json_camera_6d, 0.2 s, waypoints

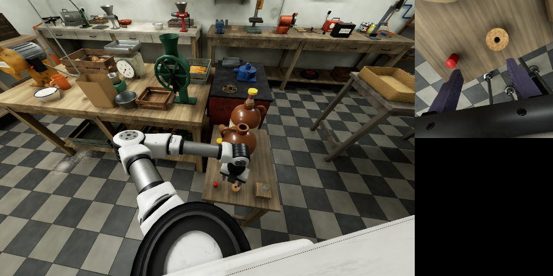R 114 204 654, 0 65 76, 91 32 -27, 62. Base. Camera 748, 0 -65 -76
{"arm": {"position": [0.114, 0.204, 0.654], "rotation": [0.416, -0.689, 0.593, 0.909, 0.316, -0.271], "gripper": 0.062}, "base": [0.000, 0.000, 0.000]}

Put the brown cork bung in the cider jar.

{"arm": {"position": [0.148, 0.240, 0.695], "rotation": [0.456, -0.677, 0.578, 0.890, 0.341, -0.303], "gripper": 0.062}, "base": [0.000, 0.000, -0.001]}
